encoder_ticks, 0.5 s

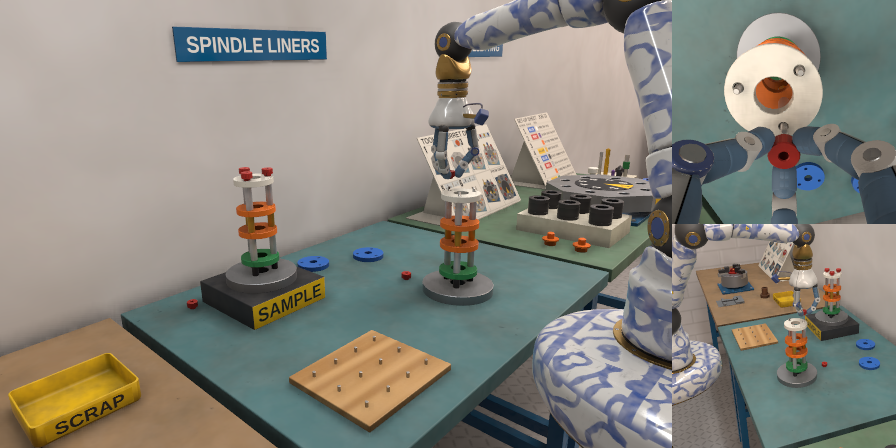R joints 45 25 45 85 -17 77 -42, 519 -108 1082, 0 1 -100, 74 67 0, 17, tips 0 -16 147, 14 8 147, -15 9 146. Torso joints 519. Base. Camera -78 755 1289, 71 -64 -29, -68 -73 -4
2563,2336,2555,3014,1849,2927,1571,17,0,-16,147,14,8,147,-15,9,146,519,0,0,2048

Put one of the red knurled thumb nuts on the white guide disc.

2561,2344,2548,3041,1843,2895,1576,2,0,-8,144,5,2,142,-8,5,143,519,0,0,2048
